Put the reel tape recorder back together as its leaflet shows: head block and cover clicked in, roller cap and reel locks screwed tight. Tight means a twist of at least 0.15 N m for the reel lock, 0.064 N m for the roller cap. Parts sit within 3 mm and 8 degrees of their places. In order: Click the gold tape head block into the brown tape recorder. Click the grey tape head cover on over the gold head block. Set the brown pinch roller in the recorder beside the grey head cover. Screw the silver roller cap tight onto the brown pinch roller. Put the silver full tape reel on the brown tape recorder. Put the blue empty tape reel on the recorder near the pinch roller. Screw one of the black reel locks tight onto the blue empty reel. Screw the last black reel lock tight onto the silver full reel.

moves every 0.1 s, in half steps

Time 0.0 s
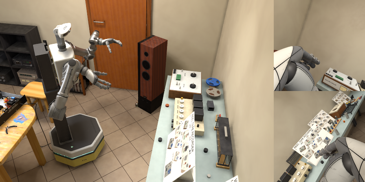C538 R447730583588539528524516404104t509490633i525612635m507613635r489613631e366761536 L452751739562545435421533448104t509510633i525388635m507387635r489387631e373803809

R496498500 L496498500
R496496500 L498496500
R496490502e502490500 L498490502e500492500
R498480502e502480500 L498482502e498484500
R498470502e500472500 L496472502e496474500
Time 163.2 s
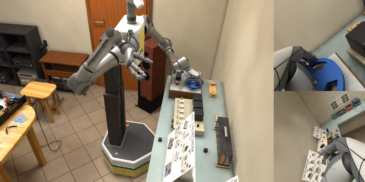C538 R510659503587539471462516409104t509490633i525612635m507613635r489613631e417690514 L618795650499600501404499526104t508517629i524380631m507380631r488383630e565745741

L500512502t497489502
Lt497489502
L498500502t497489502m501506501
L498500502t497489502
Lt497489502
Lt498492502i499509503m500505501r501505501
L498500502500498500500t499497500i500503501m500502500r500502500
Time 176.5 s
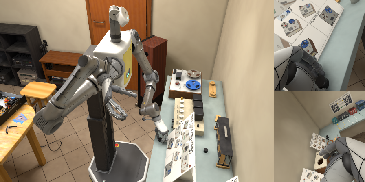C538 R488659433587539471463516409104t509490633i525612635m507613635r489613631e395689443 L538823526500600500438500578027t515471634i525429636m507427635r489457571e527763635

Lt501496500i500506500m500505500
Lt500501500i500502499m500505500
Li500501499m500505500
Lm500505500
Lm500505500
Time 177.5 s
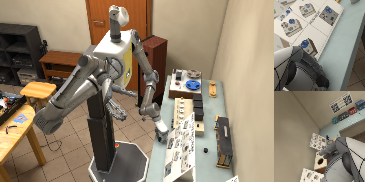C538 R488659433587539471463516409104t509490633i525612635m507613635r489613631e395689443 L538823526500600500438500578020t515469634i525432635m507434635r489456569e527763635

L498486502t501487497r500500497
L500474504t501487497r500500497
L507458512500496500500t501487497r500499497e516492507
L515446525500490500500t501487496m500505498r500499497e517492517
L526440543500484500500t501486496r500499497
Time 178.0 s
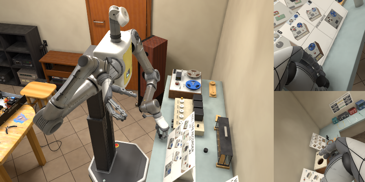C538 R488660433587539471463516409104t509490633i525612635m507613635r489613631e395689443 L539815529500600500435500576019t515469634i526433636m506436635r489456563e529762637

L537440560500478500500t501484495i499509497m500507497
L543444572500472500500t501482495r500499498
L548450580502468500500t501481494i498510496m500508496e498492550
L552452583502468500500t501481494r500498499e502488550
L552452583502468498500t501481495m500508497e500488548
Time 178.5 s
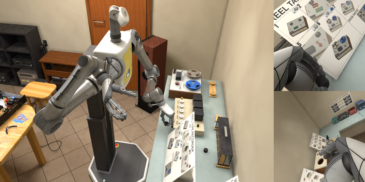C538 R488659433587539471463516409104t509490633i525612635m507613635r489613631e395689443 L551800547499600499418500558018t515469634i525433635m506436634r489454560e529760650

L552454585502466498500t501481494e496490548
L552454585502466500500t501481494e498488544
L552456583500468500500t500481495e498488542
L554458585500468498500t500482495e498486542
L554464587502468498500t500482495e498484542
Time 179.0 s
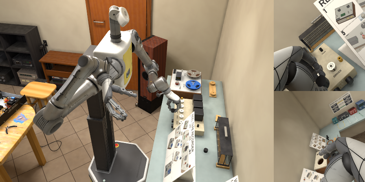C538 R488660433587539471463516409104t509490633i525612635m507613635r489613631e395690443 L563790567500600499406500534018t515469634i525433635m507436635r489453560e528757663

L554470589502466500500t500481494e496482542
L556476591502466500500t500481494e496482542
L558478591502466500500t500481494e496482542
L558480591502468498500t500481494e496480540
L556482591500468498500t500482495e494480540
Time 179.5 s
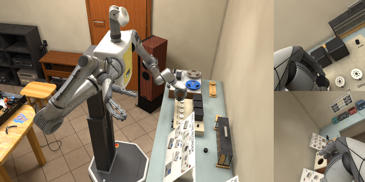C538 R488659433587539471463516409104t509490633i525612635m507613635r489613631e394690443 L578782590499600500400499504018t515469634i525433635m507436635r489453560e527751675

L556484591500468498500t500482495e494480538
L558486593502466500500t500482494e496480534
L556492593502468500500t500483495i499509497m500507497e497480530
L556494593502468498500t500481494i499510497e497480530
L558496591502468498500t500481494m499508497e499482524
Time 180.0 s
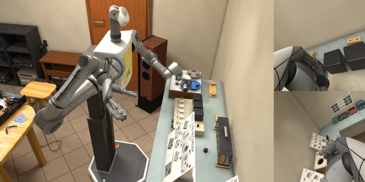C538 R488659433587539471463516409104t509490633i525612635m507613635r489613631e394690443 L593779614499600500403499475018t515469634i526433635m507436635r489453560e526746684

L558498591500466500500t500482494e501484520
L556500591500468500500t500482495e503484518
L556500591502468498500t500482494e505486514
L556500589502468498500t499482494e508486510
L552504585502468498500t499482494e510488506
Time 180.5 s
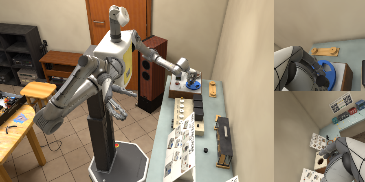C538 R488659433587539471463516409104t509490633i525612635m507613635r489613631e394690443 L610779640499600500416499445018t515468634i526433635m506436635r489453560e527742689

L543512570500474498500t499482494
L532518554500478498500t499482495
L518518533502486498500t499482495
L509516516502492498500t499482495
Lt499485496i498509497m500506497
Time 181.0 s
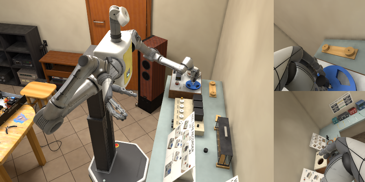C538 R488659433587539471463516409104t509490633i525612635m507613635r489613631e394690443 L618784653500600500427500432018t515469634i526433635m506436635r489453560e528741688

L498502502500498500500t498488497i498508498m500505498
Lt498488497
Lt498487497
Lt498487496e504494504
L500498500t498487496m500504498e519464525
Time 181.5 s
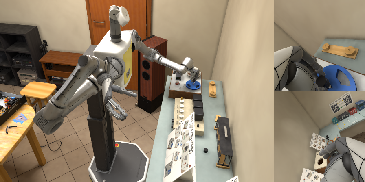C538 R488659433587539471463516409104t509490633i525612635m507613635r489613631e394690443 L618784653500600500428500431019t515469634i525433635m506436635r489453560e528741688

L500498500t498487496e534432544
L498498500t498486496i499508497m500505498e542416548
Lt498484496i499509497m500506498e542412542
L498498502t499482495i499510497m500507497e544408534
Lt499481495e543412524
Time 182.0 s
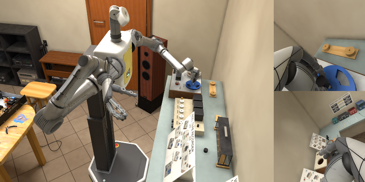C538 R488659433587539471463516409104t509490633i525612635m507613635r489613631e394690443 L618784653500600500428500431018t515469634i526433635m507436635r489453560e538721699

Lt499481494i498510496e541416516
Lt498482494e542418508
Lt498482494e542420502
Lt498482495e540424496
Lt498482495e539428490
